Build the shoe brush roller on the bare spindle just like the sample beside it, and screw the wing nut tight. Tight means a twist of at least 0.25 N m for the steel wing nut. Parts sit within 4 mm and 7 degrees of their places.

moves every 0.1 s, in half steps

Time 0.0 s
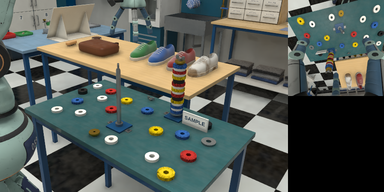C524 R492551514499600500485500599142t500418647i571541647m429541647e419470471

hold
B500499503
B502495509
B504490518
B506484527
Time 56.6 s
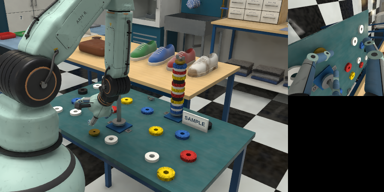C524 R450632504455576548512452587094t500484647i571541647m442534647e477497472

R431510584502500501500
R439504591
R443500596502502501500
R449498598502506501500
R453498599502506501500
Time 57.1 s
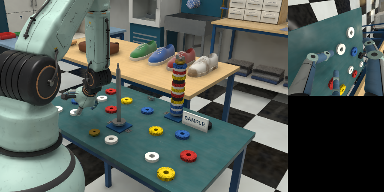C524 R433634528456575549514452587094t500484647i571541647m442534647e460500484

R456498603502506501500
R458502602502506501500
R460506602502506501500
R461512601502506501500
R467514586
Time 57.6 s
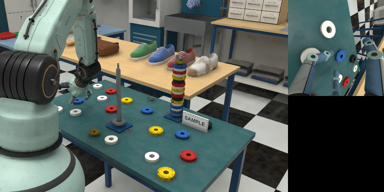C524 R421635555457575551518452586094t500484647i571541647m442534647e448507492

R474514567503504499500
R485510546
R491508527
R497504514
R499502508
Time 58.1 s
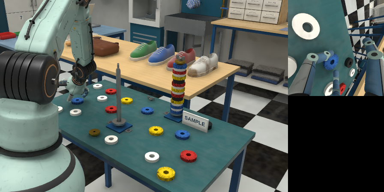C524 R416638567458574552519451585094t500484647i571541647m442534647e445512496

hold
hold
hold
R503510503
R504518506
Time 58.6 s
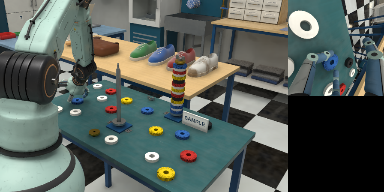C524 R416639567459574552519451585094t500484647i571541647m442534647e445513497

R502522505
R501520503
hold
R500504500
hold
Rm499498500
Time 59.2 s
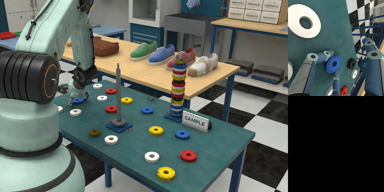C524 R417643568459574553519451585094t500484647i571541647m442535647e445517498

Rm506495500
Rm512491501
hold
hold
Rt500501499
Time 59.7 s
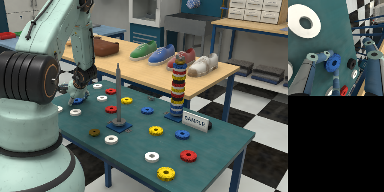C524 R417643568459574553519451585090t500484647i571541647m449530647e445517498

Rt500502498
Rt500503498
Rt500505498
Rt500506498
Rt500506498
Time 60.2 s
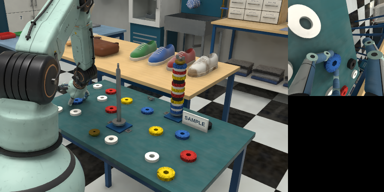C524 R417643568459574553519451585089t500485646i571541647m449531647e445517498

hold
hold
R503486499
R506470496
R515448485
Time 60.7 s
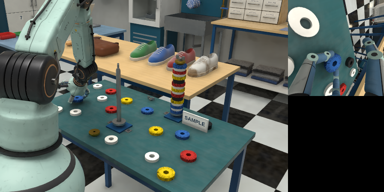C524 R418638567459574553519451585089t500486646i571541647m448531647e445514497

R524430473
R532418464
R539418458499502502500
R543420453
R547422450
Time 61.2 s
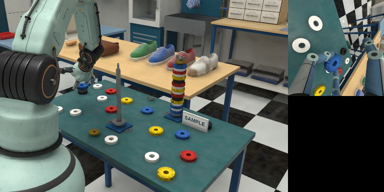C524 R426619558459574553521451585089t500486646i571541647m448531647e450495483

R547424448498500499500
R550424447
R550428447500502500500
R552428448
R553428446498502499500
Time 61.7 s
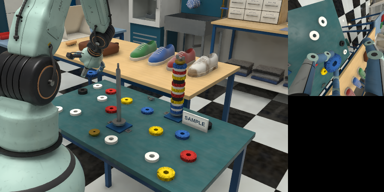C524 R441596542460574554522451584089t500486646i571541647m448531647e453479463

R553430444498504499500
R553432444500506500500
R555432445500508500500
R555432445498512499500
R555434445497516501500
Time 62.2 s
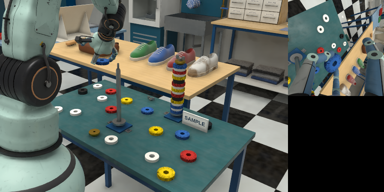C524 R456577527465574557529451582089t500486646i571541647m448531647e450468441

R561444441498516499500
R564460440500512500500
R555480449500508500500
R544496462498506499500
R527504476
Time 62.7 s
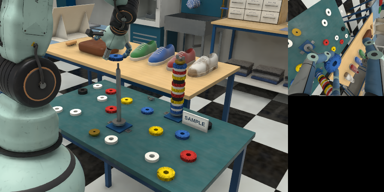C524 R470570515470574560536451579089t500486646i571541647m448531647e445465429

R516504487
R509504493
R506502496
hold
hold
hold
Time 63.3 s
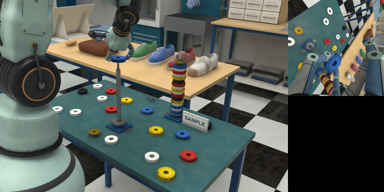C524 R472571512470574560536451579089t500486646i571541647m448531647e446465429

R500506500502502496500
R498514499502504494500
R498526499500504494500
R498538499500504494500
R500540500
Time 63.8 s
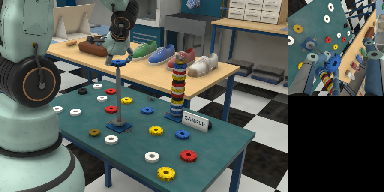C524 R472576513475575561536449578089t500486646i571541647m448531647e447466431

R501534498
R501522498
R500514500
R500508500t500497501
R500506500t500496502
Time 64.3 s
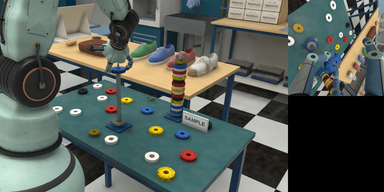C524 R472582512476575561536448577089t500486646i571541647m448531647e450467434

Rt500496502
Rt500500501
Rt500503499
Rt500506497
hold
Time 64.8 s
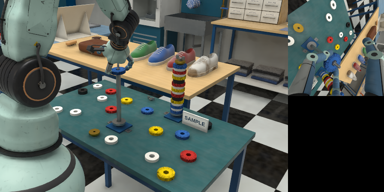C524 R472583512476575561536448577090t500483648i571541647m449530648e450467434

R501504503t500502499
R503510503t500502499
R503518503t500503499
R501528503t500505498
R502550501t500506498
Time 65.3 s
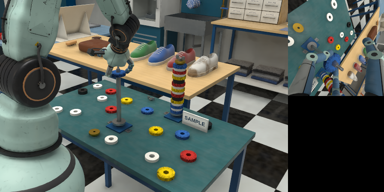C524 R472586513476575561537448577090t500483647i571541647m448529648e453468437

R500570500t500507497
R500582500
R500586500
R500588500
R500590500
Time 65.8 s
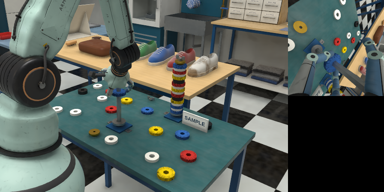C524 R472608513476575562537448577089t500485646i571541647m448530647e467479453

R500588500
R500588500
R500586500
R498576499
R496556498
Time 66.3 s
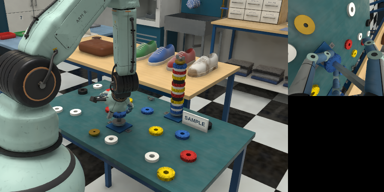C524 R472629512476575562536448577089t500486646i571541647m447530647e481497468

R496536498
R496516498
R498504499
hold
hold
Rt500496502m492504500
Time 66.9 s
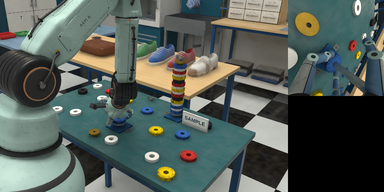C524 R472636512477575562536448577089t500487645i571541647m447531647e483502470

Rt500493503m491505499
Rt500492503m489506498
Rt500498501m497502499
Rt500503499m502499500
Rm504497500
Rt500503499
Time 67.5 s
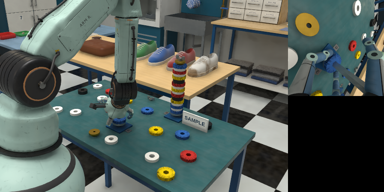C524 R472636512476575562536448577096t500483647i571541647m440534646e483501470

Rt500502499m502499500
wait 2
R498500499
R497498497
R501488492499498502500
R507474488
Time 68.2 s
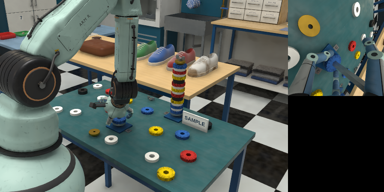C524 R472634511475575561536449578094t500485647i571541647m441534646e483500469

R512448481
R514422476
R509404482500498500500
R505398493500496500500
R498396506500494500500
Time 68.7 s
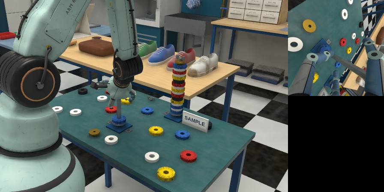C524 R474611507475575561535448578094t500485647i571541647m441534646e473482454

R492396518499494502500
R486400533499494502500
R482406544499494502500
R477418562501492503500
R473436575500492504500
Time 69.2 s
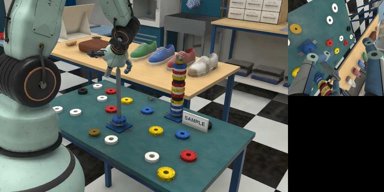C524 R469586519470575559530449581094t500485647i571541647m441534646e455470441

R470462589498492504500
R470486598501494503500
R472510601501494503500
R472530599
R474544595501498503500
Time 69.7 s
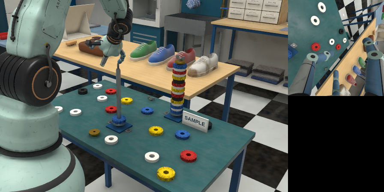C524 R460587545465575556527451583094t500485647i571541647m441534646e456475453

R475552593
R479556589
R478558586501500503500
R478562584
R477564583
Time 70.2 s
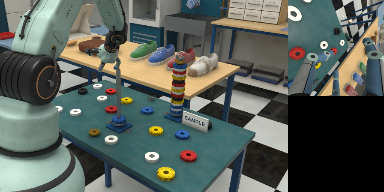C524 R454602569463575555527452583094t500485647i571541647m441534646e459490475

R477564583
R477566583502502501500
R475566583
R475566583
R473564582
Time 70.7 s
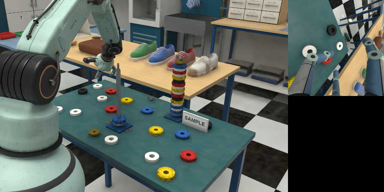C524 R447619591463575555527452583094t500485647i571541647m441534646e457510492

R470564583502502501500
R470564583
R467562580
R468554571
R474544558502502501500
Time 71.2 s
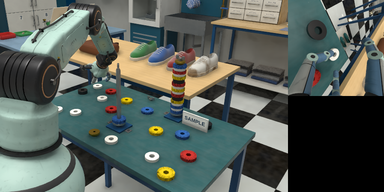C524 R438635612463575555527452583094t500485647i571541647m441534646e451537504

R482532538
R489520521
R495510513
R499508508
hold
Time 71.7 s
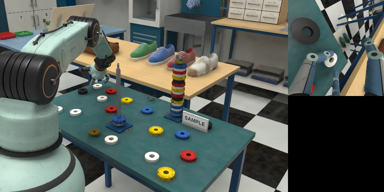C524 R435638616463574556528452583094t500485647i571541647m441534646e449548506

R500502500
hold
hold
R499510502
R498518504
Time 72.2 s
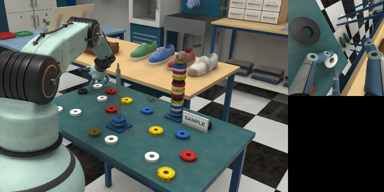C524 R435640617463574556528452583094t500485647i571541647m441534646e449549507

R498522504
R499520502
R500514500
hold
Rm499498501
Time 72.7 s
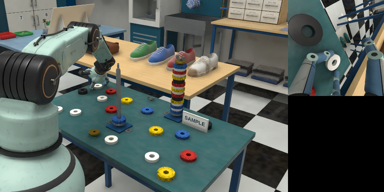C524 R435643617463574556528451583094t500485647i571541647m443535646e448553507

Rm498496501
Rm508491501
Rm515489501
hold
Rm510492501
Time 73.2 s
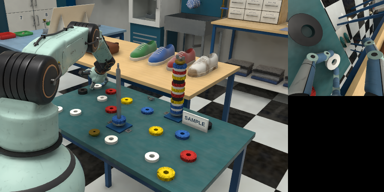C524 R435643617464574556528451583084t500485647i571541647m455527648e448553507

Rm507494500
Rm507493500
Rm508492499
Rm508493499
hold
Rt500502499
Rt500503499
hold
Rt500504499m507493499
R500498500
R502488496
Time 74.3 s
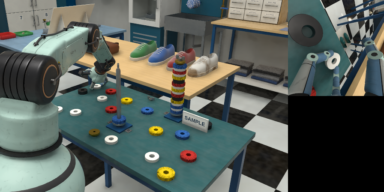C524 R435643617463574556528452583082t500484647i571541647m458525648e449553507

R504472491
R511450474
R516434455
R521426437
R523426427
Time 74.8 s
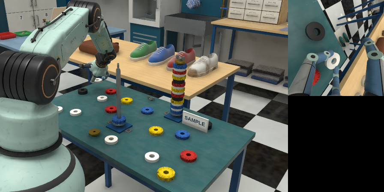C524 R438630608463574557529451582082t500484647i571541647m458524648e451532503

R526428422
R528434423
R528436421
R530438417
R528440416
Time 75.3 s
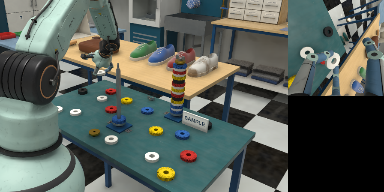C524 R446611587464574557529451582082t500484647i571541647m458524648e456505489

R529440414497498501500
R529442414
R531442415
R531444415
R529446413
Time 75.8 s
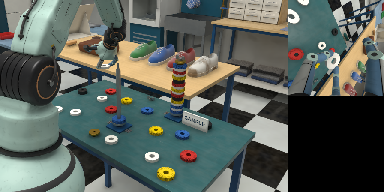C524 R453597567463574557529451582082t500484647i571541647m458524648e458487471

R529446413
R531446413
R531446413
R531446413
R531446413
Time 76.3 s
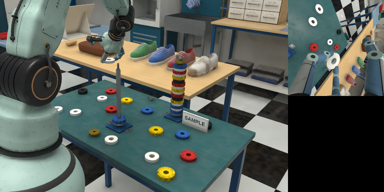C524 R463581541463574557529451582082t500484647i571541647m458524648e456473451

R531448413
R531456413
R534464412
R530482426
R525498443
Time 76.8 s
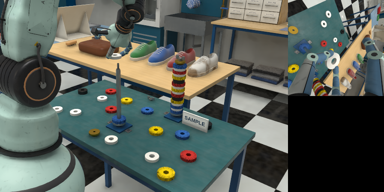C524 R471570518463574557529451582082t500484647i571541647m458524648e450467434

R517504464
R510504480
R505504489
R503504493498500499500
hold
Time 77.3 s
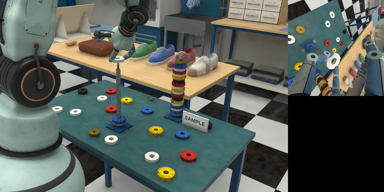C524 R474571512463574556528452583082t500484647i571541647m458524648e450466433

hold
hold
R503514503
R505528504502500501500
R504538502
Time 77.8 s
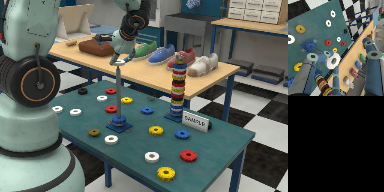C524 R475575513463574556528451583082t500484647i571541647m458524648e452467435

R502542501
R500538500
R498532499
R498536499
R500548500
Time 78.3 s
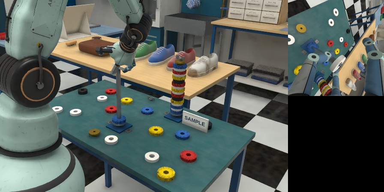C524 R474584513463574556529451583076t500487646i571541647m462520647e458470440

R500566500t500497501m505496499
R501580498
R501556498
R498518499500500500500
hold
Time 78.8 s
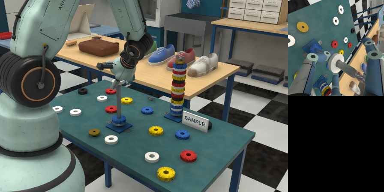C524 R474598513462573557529451582074t500485647i571541647m467517646e466476448

hold
hold
R500514500
R498532499
R501550498
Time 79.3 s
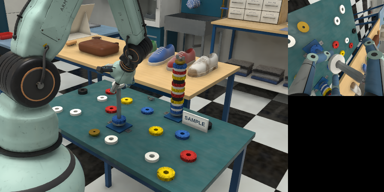C524 R474603513463574556529451582074t500485647i571541647m467517646e468478450

R501564498
R499570497
R498570499
R498568499
R499564497
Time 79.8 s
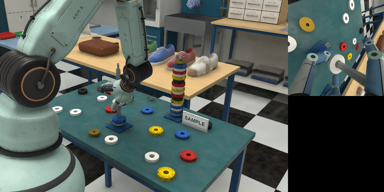C524 R474622512462573557529451582074t500484647i571541647m467517646e479490460

R499554497
R499542497
R496534498
R498526499
R498516499
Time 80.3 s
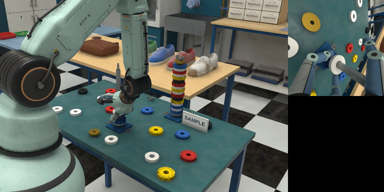C524 R474631512463573557529451582074t500484647i571541647m467517646e485499466

hold
hold
hold
Rm485509501
Rm484509501
Rm484509501
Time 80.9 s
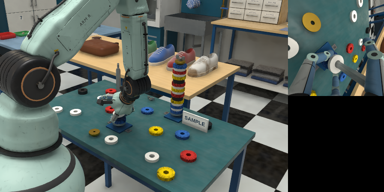C524 R473632512463574557529451582082t500484647i571541647m457523647e485500466

Rm484509499
Rm484509498
Rm490506498
Rm498503500
Rm502501500
hold
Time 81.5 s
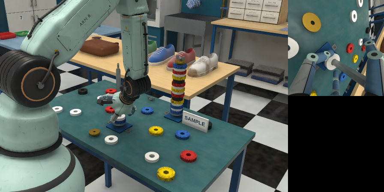C524 R473632512463574557529451582095t500485647i571541647m440534646e485500466

hold
R505494487m501500500
R515486469
R528476447
R544470430
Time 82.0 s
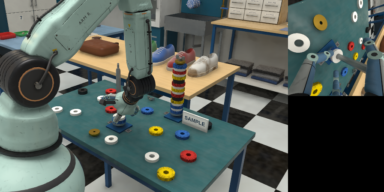C524 R478628503463574557529451582094t500485647i571541647m442534646e487497461

R563472431
R580482448
R590500487
R589514530498500499500
R568520571498502499500
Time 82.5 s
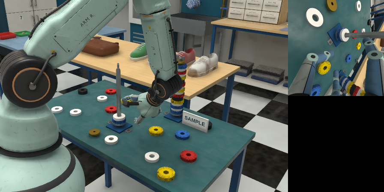C524 R499627500463574556529451582094t500485647i571541647m442534646e494497452

R541522595499506497500
R515522606501508498500
R500520610501508498500
R495522612501506498500
R492526609501506498500
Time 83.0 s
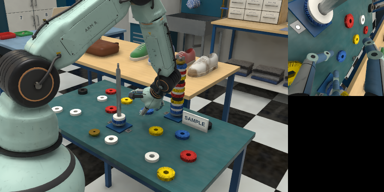C524 R502633528466574558532452581094t500485647i571541647m442534646e493507466

R491528596
R492524577
R495516550
R497508529503502499500
R498504516
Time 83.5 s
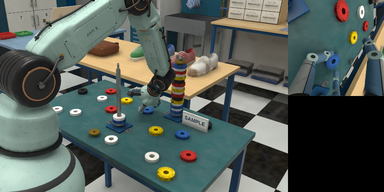C524 R501638543467574558533451581094t500485647i571541647m442534646e491515475

R499504508
R500502504
hold
hold
hold
R502508505
